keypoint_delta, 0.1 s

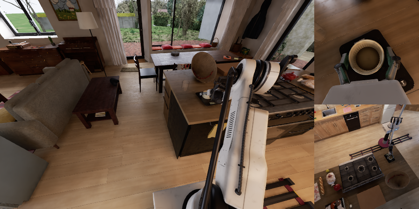R 514 656 882, 7 70 71, 100 0 -9, 110. Base. Head -10 42. Camera 694, 0 67 74, 100 0 0

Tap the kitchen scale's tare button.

R498473476501501500501501500
